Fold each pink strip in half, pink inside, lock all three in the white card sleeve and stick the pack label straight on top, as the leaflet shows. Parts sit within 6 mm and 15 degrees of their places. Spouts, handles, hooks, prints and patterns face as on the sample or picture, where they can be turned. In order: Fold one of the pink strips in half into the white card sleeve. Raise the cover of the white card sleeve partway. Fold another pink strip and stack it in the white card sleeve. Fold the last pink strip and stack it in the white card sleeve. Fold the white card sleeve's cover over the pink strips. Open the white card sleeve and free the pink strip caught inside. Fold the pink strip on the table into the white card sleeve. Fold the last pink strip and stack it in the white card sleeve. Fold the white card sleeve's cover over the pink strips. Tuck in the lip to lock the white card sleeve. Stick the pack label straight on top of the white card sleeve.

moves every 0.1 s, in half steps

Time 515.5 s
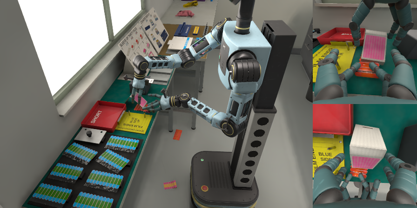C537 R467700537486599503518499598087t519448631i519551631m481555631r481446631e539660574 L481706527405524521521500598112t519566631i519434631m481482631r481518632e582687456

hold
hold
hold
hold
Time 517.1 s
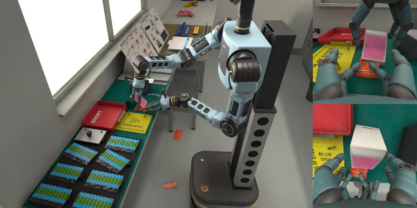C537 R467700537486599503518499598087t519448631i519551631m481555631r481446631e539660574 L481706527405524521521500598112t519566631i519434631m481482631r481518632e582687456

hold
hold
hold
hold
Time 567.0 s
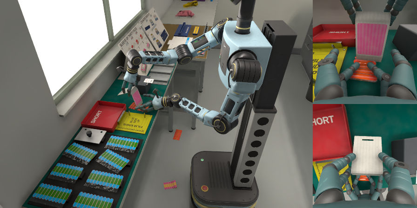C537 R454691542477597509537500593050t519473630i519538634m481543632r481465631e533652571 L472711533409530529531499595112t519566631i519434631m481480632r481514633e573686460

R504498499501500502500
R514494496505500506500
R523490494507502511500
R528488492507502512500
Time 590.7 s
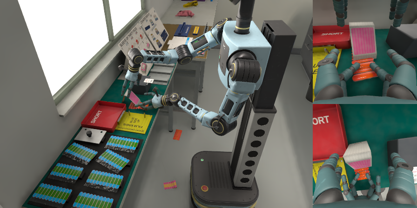C537 R455691546477597509537500593112t518434631i519566631m481566631r481434631e535654575 L473709536413531538540500592108t519557631i519434631m481480631r481520631e571686457

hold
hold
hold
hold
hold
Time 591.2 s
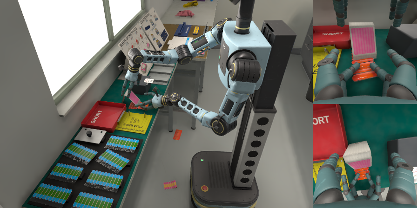C537 R455691546477597509537500593112t518434631i519566631m481566631r481434631e535654575 L473709536413531538540500592108t519557631i519434631m481480631r481520631e571686457

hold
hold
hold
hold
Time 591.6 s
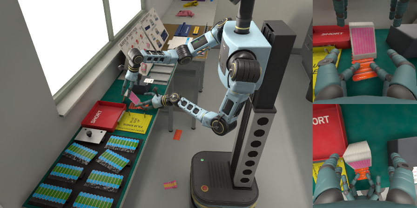C537 R455691546477597509537500593112t518434631i519566631m481566631r481434631e535654575 L473709536413531538540500592108t519557631i519434631m481480631r481520631e571686457

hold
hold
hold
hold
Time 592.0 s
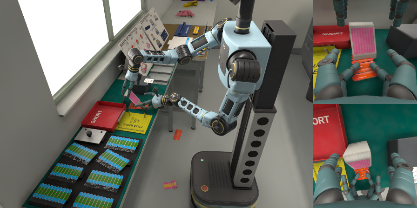C537 R455691546477597509537500593112t518434631i519566631m481566631r481434631e535654575 L473709536413531538540500592108t519557631i519434631m481480631r481520631e571686457

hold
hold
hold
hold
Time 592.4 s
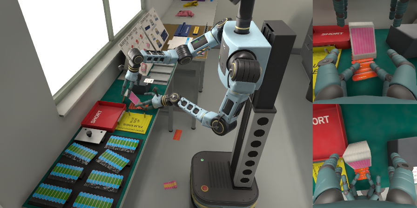C537 R455691546477597509537500593112t518434631i519566631m481566631r481434631e535654575 L473709536413531538540500592108t519557631i519434631m481480631r481520631e571686457

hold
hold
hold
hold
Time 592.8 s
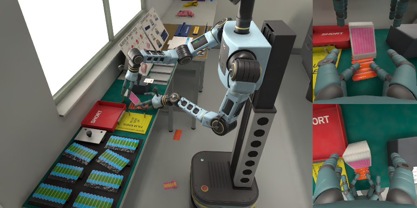C537 R455691546477597509537500593112t518434631i519566631m481566631r481434631e535654575 L473709536413531538540500592108t519557631i519434631m481480631r481520631e571686457

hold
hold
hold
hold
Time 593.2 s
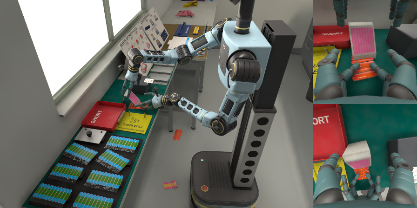C537 R455691546477597509537500593112t518434631i519566631m481566631r481434631e535654575 L473709536413531538540500592108t519557631i519434631m481480631r481520631e571686457

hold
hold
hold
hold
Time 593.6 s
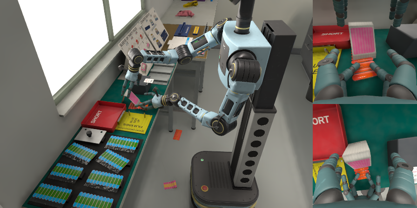C537 R455691546477597509537500593112t518434631i519566631m481566631r481434631e535654575 L473709536413531538540500592108t519557631i519434631m481480631r481520631e571686457

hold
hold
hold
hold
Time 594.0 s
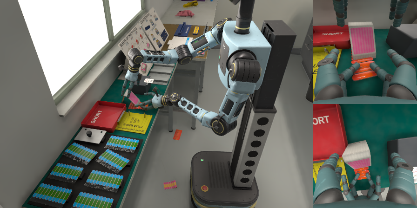C537 R455691546477597509537500593112t518434631i519566631m481566631r481434631e535654575 L473709536413531538540500592108t519557631i519434631m481480631r481520631e571686457

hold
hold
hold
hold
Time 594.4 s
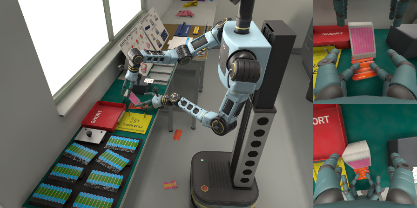C537 R455691546477597509537500593112t518434631i519566631m481566631r481434631e535654575 L473709536413531538540500592108t519557631i519434631m481480631r481520631e571686457

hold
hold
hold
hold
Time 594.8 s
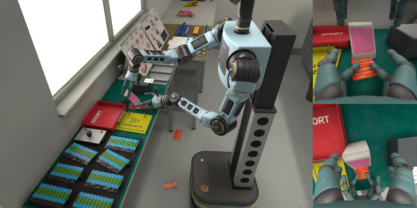C537 R455691546477597509537500593112t518434631i519566631m481566631r481434631e535654575 L473709536413531538540500592108t519557631i519434631m481480631r481520631e571686457

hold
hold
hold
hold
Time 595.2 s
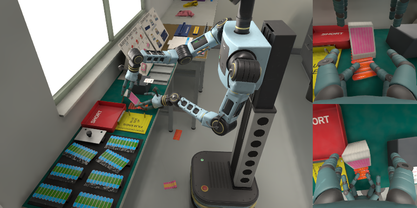C537 R455691546477597509537500593112t518434631i519566631m481566631r481434631e535654575 L473709536413531538540500592108t519557631i519434631m481480631r481520631e571686457

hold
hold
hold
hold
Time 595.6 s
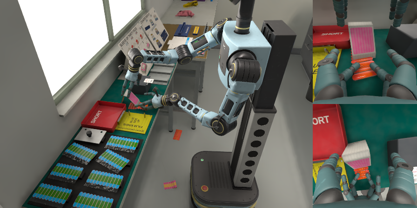C537 R455691546477597509537500593112t518434631i519566631m481566631r481434631e535654575 L473709536413531538540500592108t519557631i519434631m481480631r481520631e571686457

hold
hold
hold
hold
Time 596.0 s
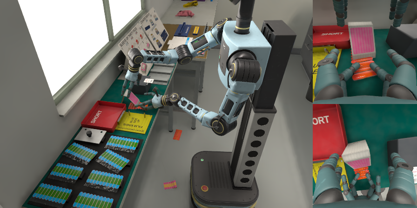C537 R455691546477597509537500593112t518434631i519566631m481566631r481434631e535654575 L473709536413531538540500592108t519557631i519434631m481480631r481520631e571686457

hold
L498496501499488502500
L496494501499474502500
L491492503500468500500
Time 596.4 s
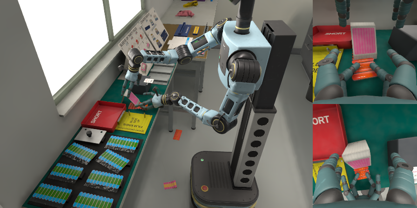C537 R455691546477597509537500593112t518434631i519566631m481566631r481434631e535654575 L472709536410531531532500595108t519557631i519434631m481480631r481520631e572686461

L486492504500472500500
L482494503500482500500
L480498502500490500500
L484502499
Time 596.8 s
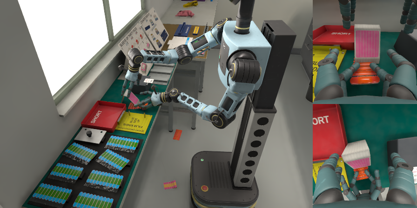C537 R455691546477597509537500593112t518434631i519566631m481566631r481434631e535654575 L469708537407531521522500597108t519557631i519434631m481480631r481520631e572685468

L489504501
L496508501
L500508500
L501508498
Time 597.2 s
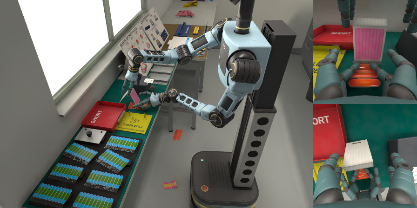C537 R455691546477597509537500593112t518434631i519566631m481566631r481434631e535654575 L468709537407531521522500598108t519557631i519434631m481480631r481520631e571684470

L502510499
L502512499
L502510501
L500512500m500500501
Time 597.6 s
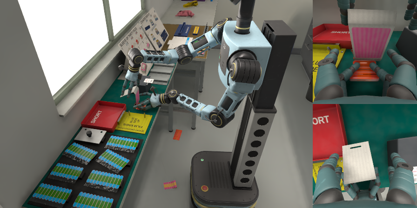C537 R456691546477597509537500593112t518434631i519566631m481566631r481434631e535654575 L468711537407531521522500598108t519557631i519434631m481480631r481519631e571684470

L500512500
hold
Lm500500501
Lr500501501
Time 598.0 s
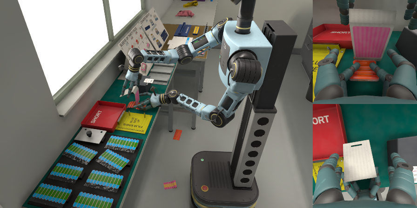C537 R456691546477597509537500593112t518434631i519566631m481566631r481434631e535654575 L468711537407530521522500598108t519557631i519434631m481481631r481519631e571684470

Lm500499501
Lr500502501
hold
hold
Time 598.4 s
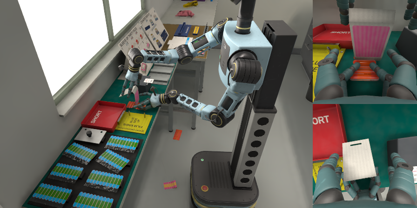C537 R456691546477597509537500593112t518434631i519566631m481566631r481434631e534654575 L468711537407530521522500598108t519557631i519434631m481481631r481519631e571684470

hold
hold
hold
Lm500499500r500500499
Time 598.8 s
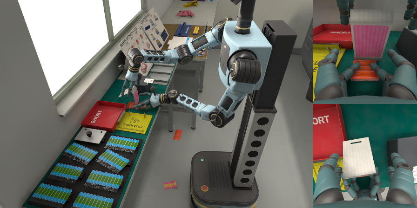C537 R456691546477597509537500593112t518434631i519566631m481566631r481434631e534654575 L468711537407530521522500598108t519557631i519434631m481481632r481520631e570684470

Lm500499499
Lm500498499
L501508496
L503502497m500497499r500501501e496500493
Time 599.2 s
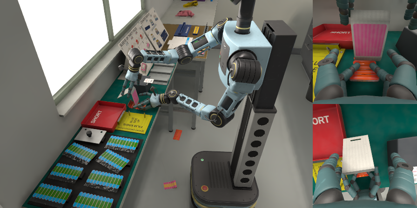C537 R456691546477597509537500593112t518434631i519566631m481566631r481434631e534654575 L468711537407531521522500598108t519557631i519434631m481481630r481519630e570684470

L503494497m500496500r500501502
L505486497
L509480497m500500502r500500501
L518476495501500502500m500502502
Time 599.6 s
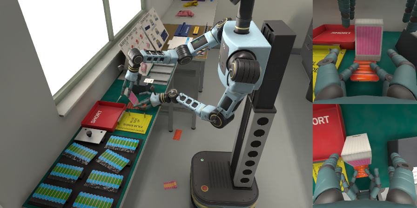C537 R455691546477597509537500593112t518434631i519566631m481566631r481434631e535654575 L468709537407531521522500598108t519557631i519434631m481478631r481520632e571684469

L527478494501500504500
L538482491502500507500m500502500
L545486491502500507500r500500499
L549488490502500507500m500500499
